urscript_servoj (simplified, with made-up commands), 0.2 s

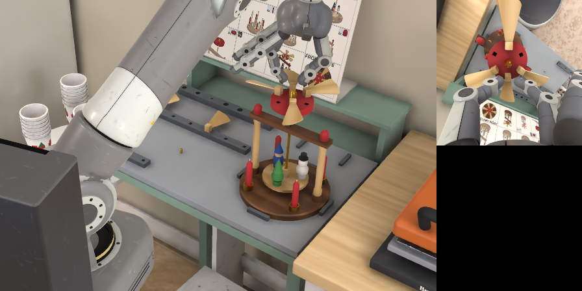R joints 39 40 32 72 -45 94 -141, 650 -194 308, -7 8 -99, -25 96 9, 20, tips 0 -23 176, 30 123 159, 0 20 178, -30 123 159. Torso joints 791. Camera -658 -502 1095, 76 28 -59, 35 -94 2
servoj([0.6803, 0.6954, 0.5668, 1.2603, -0.7874, 1.6351, -2.4540])
rq_move(222)
set_thumb([0.000, -0.023, 0.176])
set_index([0.030, 0.123, 0.159])
set_middle([0.000, 0.020, 0.178])
set_ring([-0.030, 0.123, 0.159])
set_torso([0.791])

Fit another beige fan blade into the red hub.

servoj([0.6775, 0.6944, 0.5663, 1.2559, -0.7890, 1.6413, -2.4556])
rq_move(207)
set_thumb([0.000, -0.028, 0.176])
set_index([0.030, 0.124, 0.158])
set_middle([0.000, 0.026, 0.178])
set_ring([-0.030, 0.125, 0.157])
